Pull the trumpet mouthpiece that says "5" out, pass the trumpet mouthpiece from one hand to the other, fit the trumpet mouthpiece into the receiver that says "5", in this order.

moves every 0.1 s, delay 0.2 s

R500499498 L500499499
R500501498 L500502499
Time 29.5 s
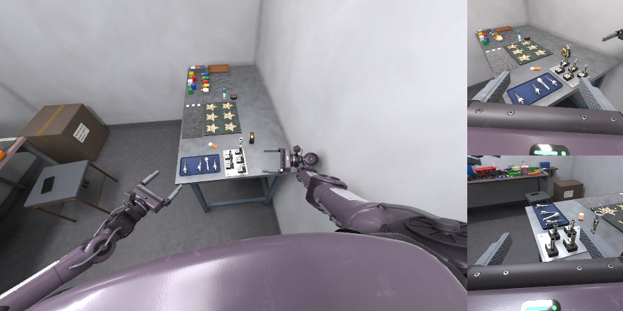C555 R539666360404523516515495599110e568607292 L435646322544522587588511453110e380582207

R500508499e499509500 L501509499e501511501
R500517499e499518501 L501518499e501520501
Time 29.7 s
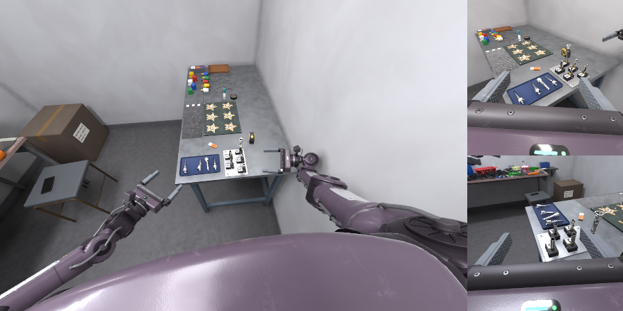C555 R539666360404523516515495599110e568607292 L435646322544522587588511453110e381582207

R500522499e499522500 L500522499e501524501
R501522499e499521500 L500522499e501523500
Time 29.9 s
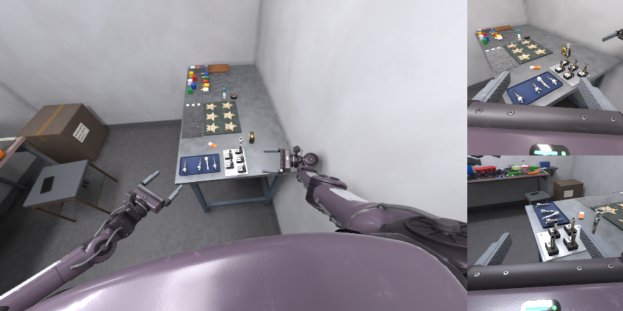C555 R539667360404523516515495599110e568607292 L435646323544522587588511453110e381583207

R501519498e500520500 L501519499e500521501
R501512498e500517501 L501512499e499516501
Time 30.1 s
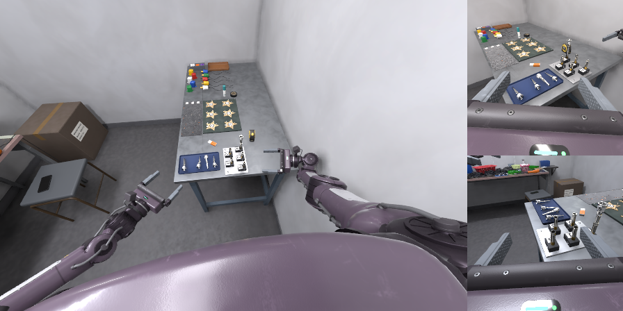C555 R539667360404523515515495599110e568607292 L435647322544522587588511453110e381583207

hold
hold
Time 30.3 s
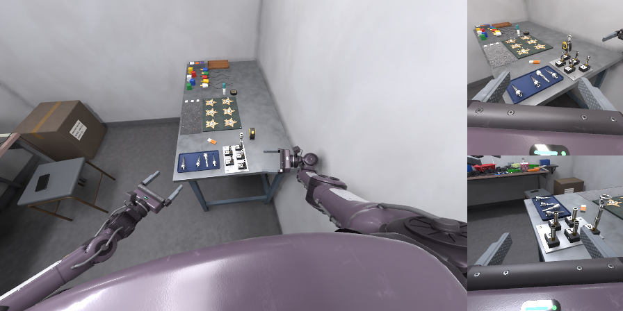C555 R539666360404523516515495599110e568607292 L435646323544522587588511453110e381582207

hold
hold
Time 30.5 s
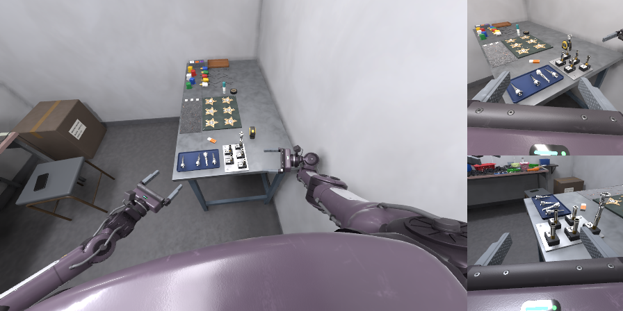C555 R539666360404523516515495599110e568607292 L435645323544522587588511453110e380582207

hold
R495498506498503496500 L512501508500501499500
R491496514496506492500 L525502517500502499500
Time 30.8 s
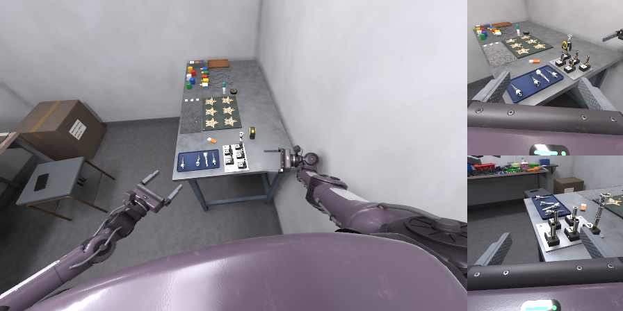C555 R539666360404523516515495599110e568607292 L435646323544522587588511453110e380582207

R487495520494507490500 L533503524500502498500
R486495522493509488500e449492509 L538504527499503498500
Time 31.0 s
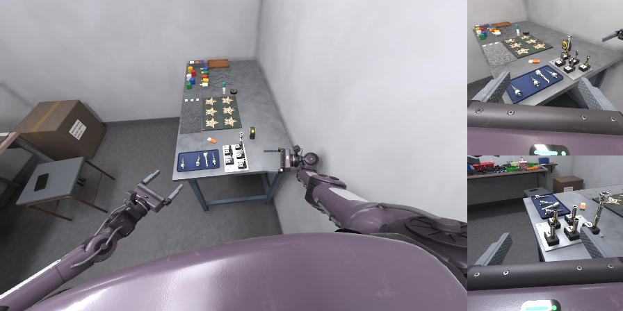C555 R538666362405527518518496598110e563606294 L439646325545522587587511452110e383587209

R486494522493510487500e444493503 L541503529499504498500
R486492522494509487494e454498494 L541503528499504498493
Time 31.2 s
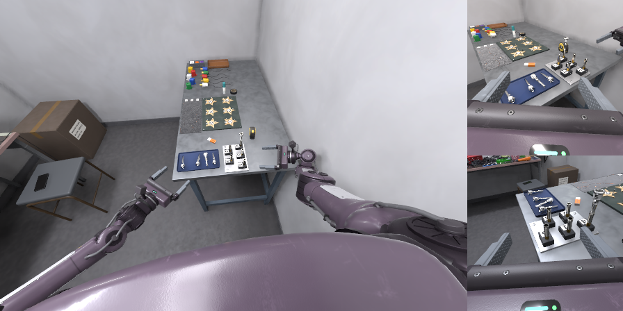C555 R535665367409536522523499597110e552604296 L446647331547521586587509451110e387595213

R487492522494509487500 L541503528499503498500
R488493522493510488481 L541503528499503498478
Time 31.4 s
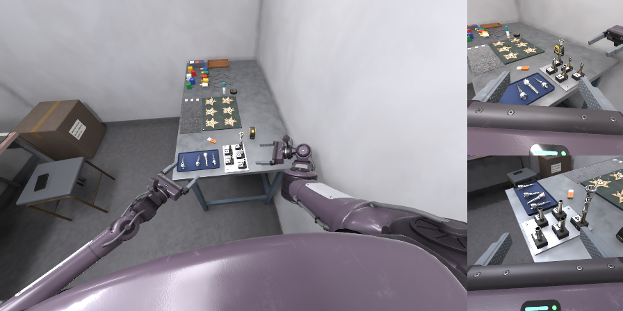C555 R532664372415546526530502595110e542603295 L456648338550521584585507448110e392601218

R488494522493510488500 L541503528499503498500
R488494522493510487468 L540504528499503498472
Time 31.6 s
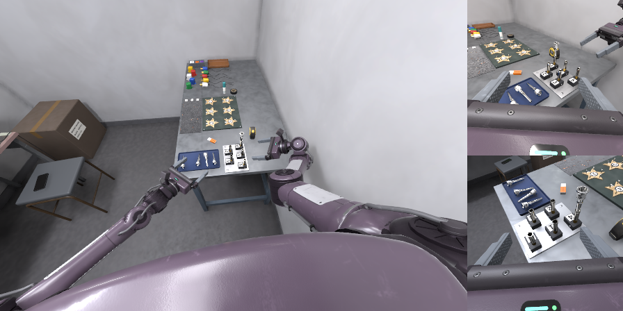C555 R529662377422556529537503593110e536605291 L465649344552520583584505446108e398607225

R487494521493510487500 L540504529499503498500
R487494521494509487478 L540504529499503498483
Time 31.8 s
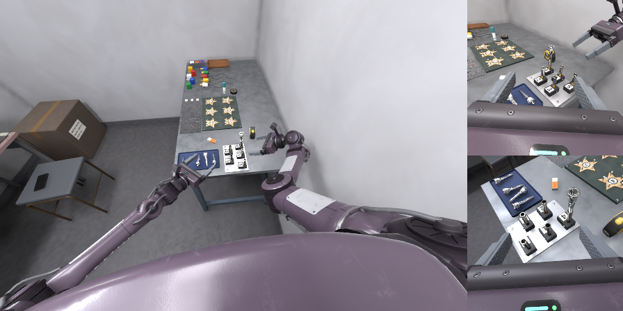C555 R526661382430564531544505590095e534607288 L473649351554520581583504444081e403611232

R488494521494509487500 L540503528499503498500
R489493520493510487487 L540503528500503498483
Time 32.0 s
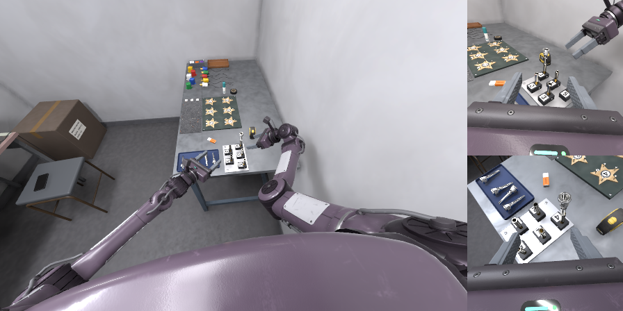C555 R522659387439572532551505586071e534608286 L482651358557520580581502442065e410613240

R487493519493510488500 L540503528500503498500
R488493519494509488495 L537502526499503498493
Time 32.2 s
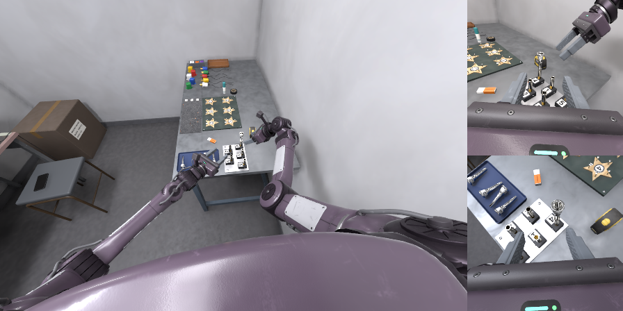C555 R520658392449580532557504582059e537608287 L491651364559519578580500440050e417614248

R492495514495507490500 L529502520499502498500
R495496509497504493500 L519501513499501499500
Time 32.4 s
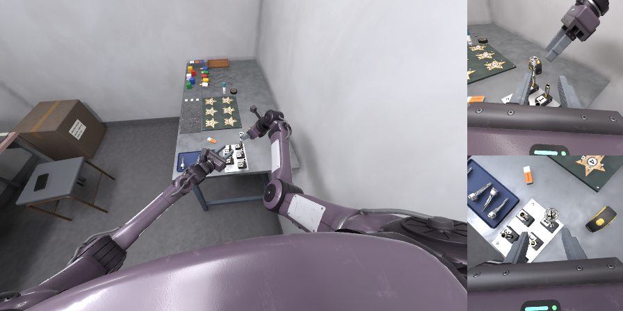C555 R516657397459585531563503577047e539606290 L500652371561518577578499438036e424614255

R497497503499502497500 L509500505
R499497499500501499500
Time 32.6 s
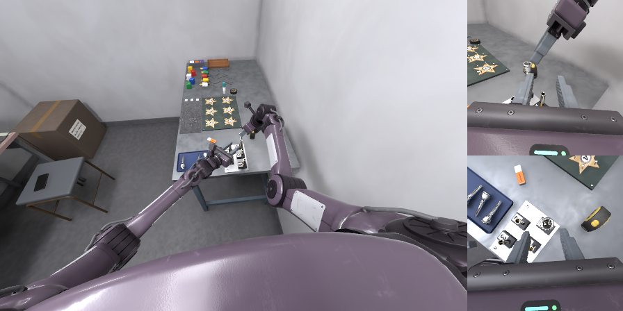C555 R515656399466589530567501574047e540604293 L506653375563518576578497437036e429613258

L499499497500500500500
L499499498
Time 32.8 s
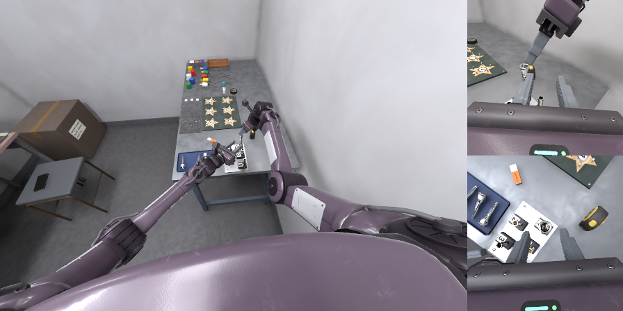C555 R515656400468590530568500573047e540604293 L507653376563518576577497437036e429613259

R500499499
hold
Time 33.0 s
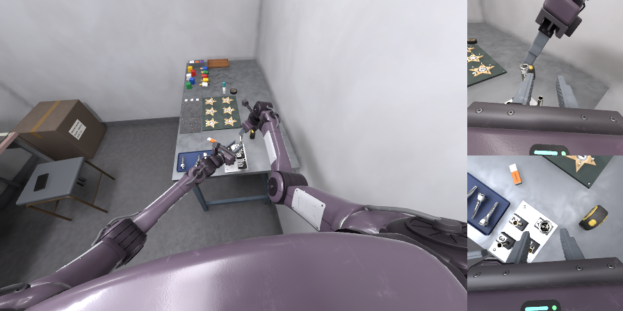C555 R515656400468590530568500573047e540604293 L507653376563518576577497437036e430613260

hold
R500498498
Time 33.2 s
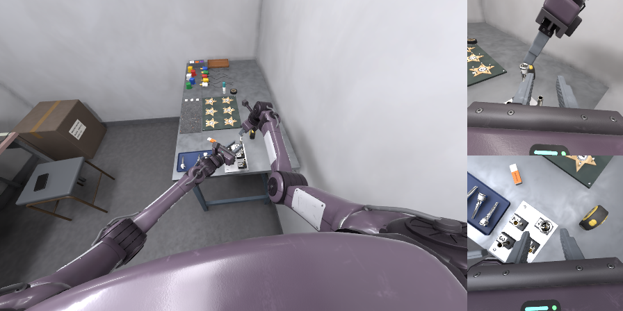C555 R515656401468590530568500573047e540604293 L507653376563518576577497437036e430613260

R500497497
hold
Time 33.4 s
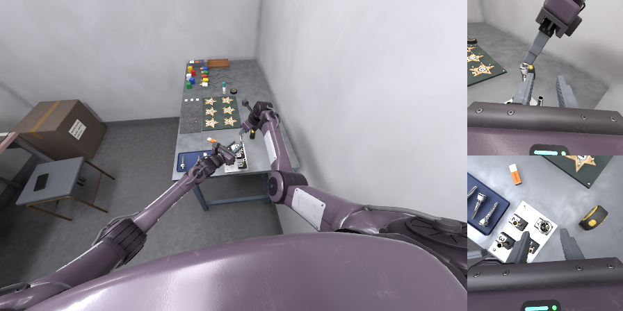C555 R515656400468590530568500573047e540604293 L507653376563518576577497437036e430613259

R500499498
hold
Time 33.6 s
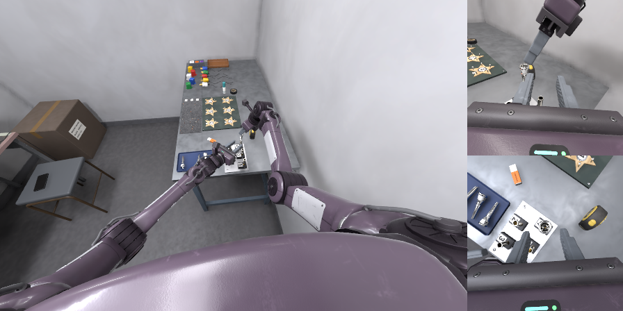C555 R515655400468590530568500573047e540604293 L507653376563518576577497437036e430613259

R499503500
R496511503
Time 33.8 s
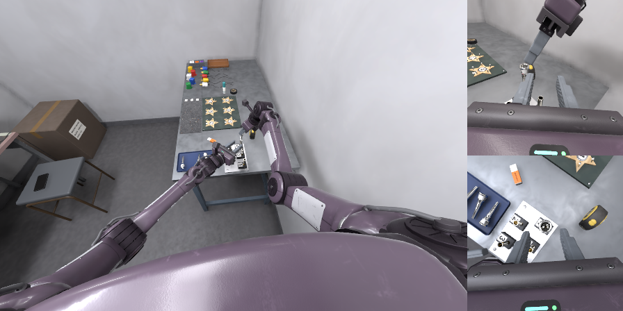C555 R515655400468590530568500573047e540604293 L507653376563518576577497437036e430613259

R494516505
R493518505
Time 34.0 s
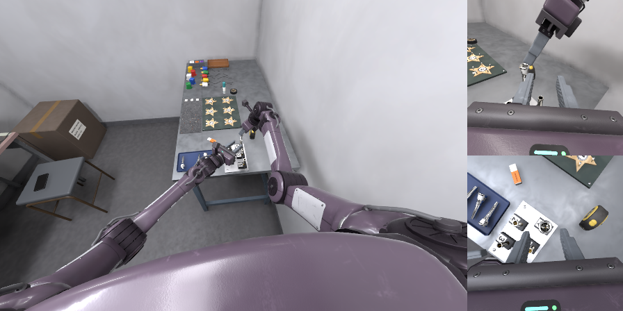C555 R514658401468590530568500573047e540603294 L507653376563518576577497437036e430613260

R494514503
R496509501
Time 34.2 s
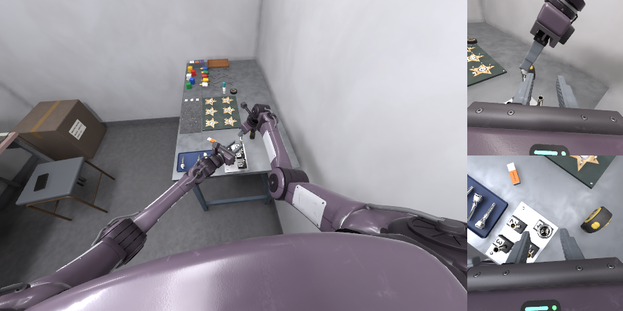C555 R512662403468590529568500573047e541601297 L507653376563518576577497437036e430613259

R498504500
hold
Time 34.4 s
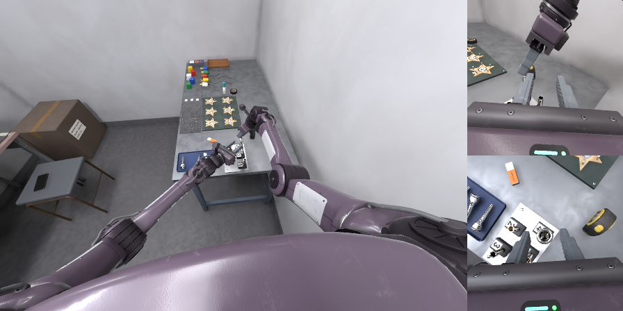C555 R512665403468590530568500573047e541600298 L507653376563518576577497437036e430613259

hold
R500499498500500500460
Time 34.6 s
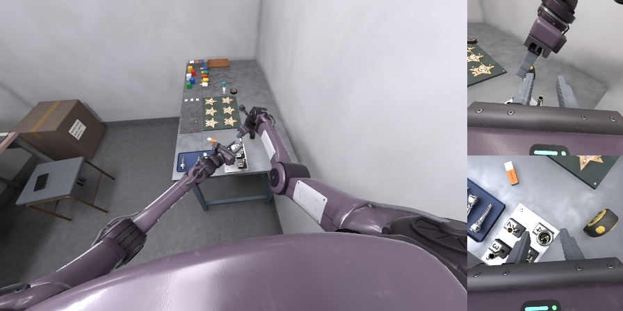C555 R511665404468590530568500573047e541599298 L507653376563518576577497437036e430613259

R500499498500500500460
R500498498500500500460
hold
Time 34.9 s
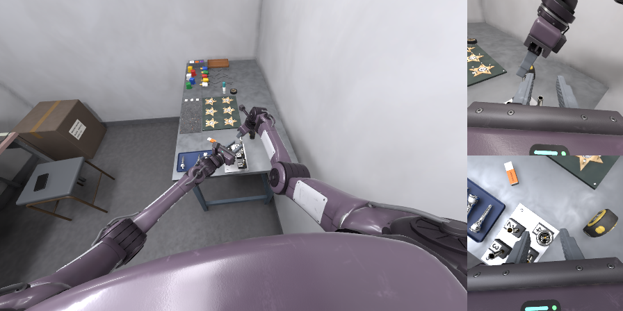C555 R511665404468590529568500573047e541599298 L507653376563518576577497437036e430613259

hold
R500499498500500500460
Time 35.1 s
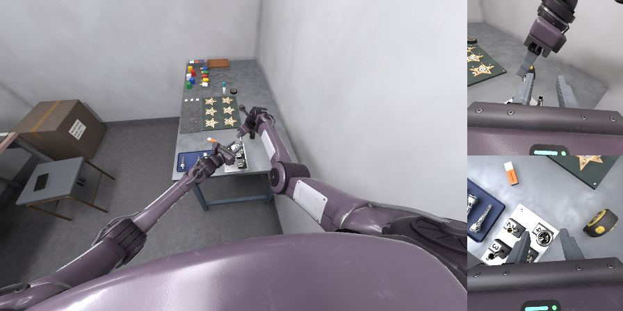C555 R511665404468590529568500573047e541599298 L507653376563518576577497437036e430613259

R500499498
hold
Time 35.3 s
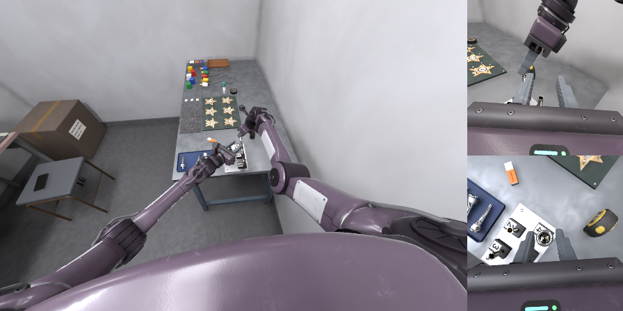C555 R511665404468590529568500573026e541599298 L507653376563518576577497437036e430613259

hold
hold
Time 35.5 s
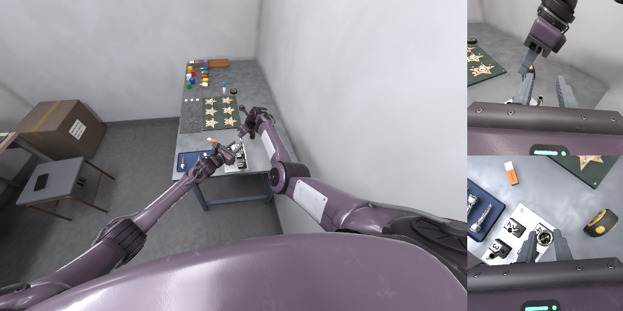C555 R511665404468590529568500573026e541599299 L507653376563518576577497437036e430613259

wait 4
R499499497
hold
hold
hold
